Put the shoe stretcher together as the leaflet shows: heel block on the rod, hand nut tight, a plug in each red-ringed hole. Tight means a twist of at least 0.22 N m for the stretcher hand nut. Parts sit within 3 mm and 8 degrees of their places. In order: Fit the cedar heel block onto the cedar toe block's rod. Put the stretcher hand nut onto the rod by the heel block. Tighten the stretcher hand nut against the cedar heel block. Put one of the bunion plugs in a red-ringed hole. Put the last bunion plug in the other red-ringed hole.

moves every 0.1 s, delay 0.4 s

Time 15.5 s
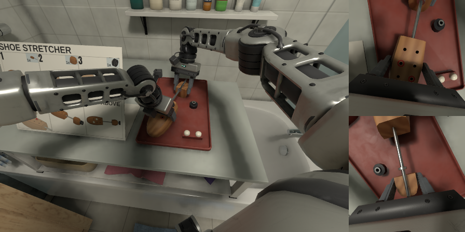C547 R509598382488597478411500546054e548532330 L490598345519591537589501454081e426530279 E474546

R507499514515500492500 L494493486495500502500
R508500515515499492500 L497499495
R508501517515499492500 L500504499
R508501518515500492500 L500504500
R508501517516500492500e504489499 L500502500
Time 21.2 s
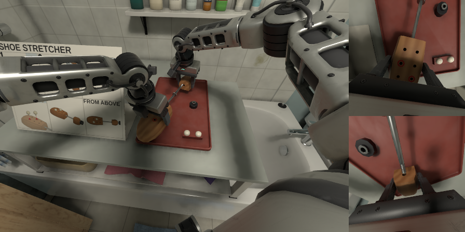C547 R514595392511597524409500542054e557521329 L485592335514596525589500454081e421524278 E474546

R499500498501501499500
R498501496
R498500495
R499500496
R499500497
R499500498
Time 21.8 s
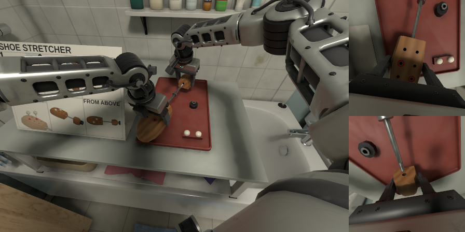C547 R514593391512597523411500545054e556520329 L485592335514596525589500454081e421524278 E474546

R498499498
R499499497
R498500497
R499500497
hold
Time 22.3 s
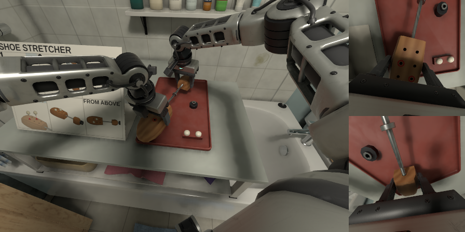C547 R513594389513596524411500546054e557519329 L485592335514596525589500454081e421524278 E474546

hold
hold
R497500493
R493500486
R489500478
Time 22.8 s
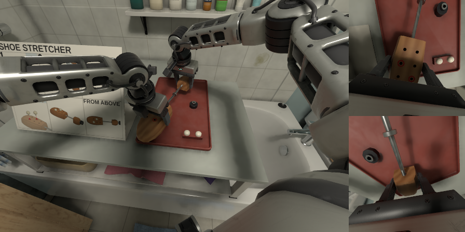C547 R512593388513596524411500546054e557519329 L485592335514596525589500454081e421524278 E474546

R487500474
R487500474e498491499
R489500478
R492500484
R495500490
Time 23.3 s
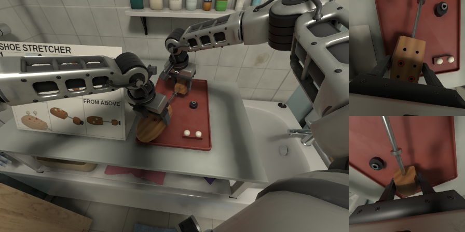C547 R510594383513596524411500546054e558518329 L485592335514596525589500454081e421524278 E474546

R497500495
hold
hold
R500501508 L502500509500499500500
R501503517 L503502517
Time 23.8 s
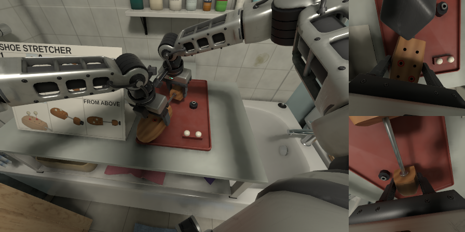C547 R505594372513596524411500546054e557515328 L485592335514596525589500454081e421524278 E474546

R502510519 L504509519
R502517515500499500500 L503516516
R500519508 L501518509
R499516503 L500515503
R499512500 L500511500
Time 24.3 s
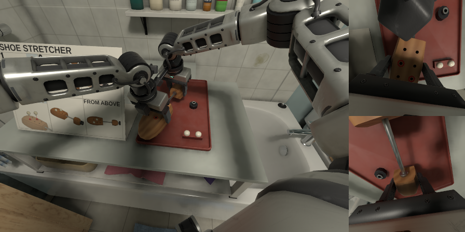C547 R505595377513596524411501546054e556516329 L485593339513596525589500455081e424525279 E474546

R500509499 L501507500
L501503501
hold
hold
R500500499500500501516 L500500500500500500517
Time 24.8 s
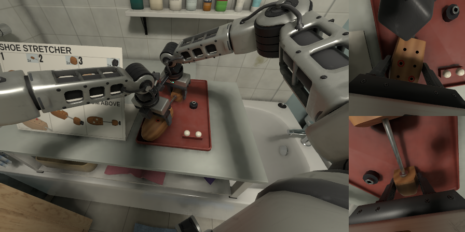C547 R505603380513596524411501545054e553522330 L486601342513596525589500455081e428531280 E474546

hold
hold
hold
R500494501 L500493500
R500483500 L500480500
R500469500 L500464500
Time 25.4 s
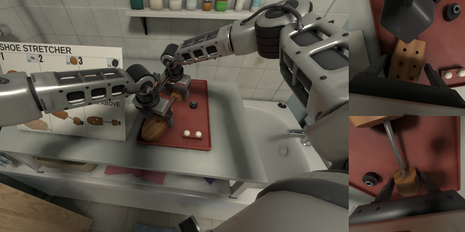C547 R505604380512596524411500545070e554522330 L486602342513596525589500455098e428532280 E474546

R500459500 L500451500
R500464500501512502477 L501448498500500500460
R500482500503534508500e499490498 L502454495500500500460
R500496500506549512500e498495499 L502469495500500500460
R500500500507554513500e499497499 L501485498500500500488
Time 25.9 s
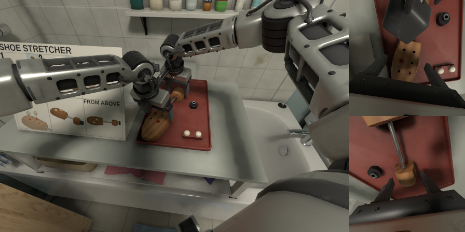C547 R505597380512596524411500545070e555519329 L486594342513596525589500455098e427527280 E474546

R500500500507555513500
R500500500507555514500
R508502498503546512500
R522504495497530510500
R535507492492518509500
